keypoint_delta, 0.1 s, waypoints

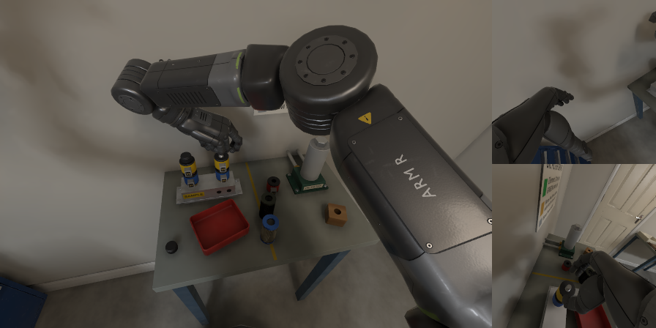R -57 330 401, 10 96 25, 99 -9 -6, 47, tips 15 16 124, 24 77 125, 6 78 125, -10 40 66, -21 39 59. L -447 122 244, 0 100 0, 21 0 -98, 96, tips 15 12 123, 21 -106 124, 4 -106 125, -13 -107 122, -28 -104 102. Base. Head -12 38. Camera 1309, 2 70 71, 100 -3 0

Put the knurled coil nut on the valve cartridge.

R498494498508499500492501500t500504500i500498500m500498500r500500500l500500500 L500500500 B500500500 E500499
